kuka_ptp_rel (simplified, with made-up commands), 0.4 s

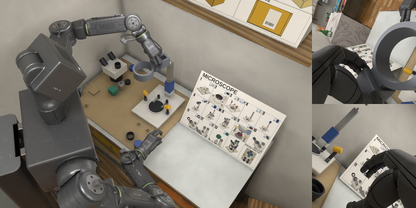R joints 41 7 -113 85 -50 -66 109, 397 142 88, 58 32 -75, 62 42 66, 55, tips 13 6 104, 20 73 105, 5 73 106, -8 34 55, -18 32 50. L joints 29 80 -26 100 109 -64 -73, 482 386 334, 29 7 -95, -25 97 0, 38, tips 13 -12 105, 21 -63 105, 6 -63 105, -8 -36 47, -18 -35 43. Torso joints 856. Base. Camera 149 -554 1278, 21 59 -78, 94 -34 0

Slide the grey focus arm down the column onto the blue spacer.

R: PTP_REL {A1 -0.01, A2 0.01, A3 -0.01, A4 0.05, A5 -0.02, A6 -0.05, A7 -0.03}
R: GRIP(54.6)
L: PTP_REL {A1 5.48, A2 -7.10, A3 -5.20, A4 -6.36, A5 -11.68, A6 3.00, A7 9.95}
L: GRIP(23.4)
